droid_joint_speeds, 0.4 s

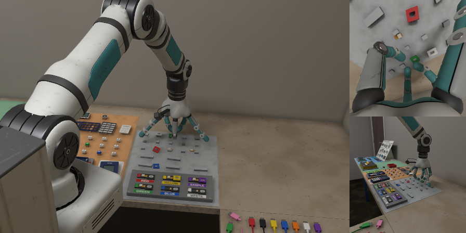R joints -2 60 75 0 45 -22, 697 24 30, -1 0 -100, 91 40 -1, 25, tips 0 -21 132, 113 -36 129, 12 16 133, -12 16 133, -110 -35 132. Torso joints 736. Base. Camera -356 -451 822, 77 35 -53, 44 -90 4

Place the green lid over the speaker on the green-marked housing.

[-0.01, 0.07, -0.13, 0.01, 0.07, 0.02, 0.84, 0.000, 0.000, 0.000, 0.000, 0.000, 0.000, 0.000, 0.000, 0.000, 0.000, 0.000, 0.000, 0.000, 0.000, 0.000, 0.000, 0.000, 0.000, 0.000]
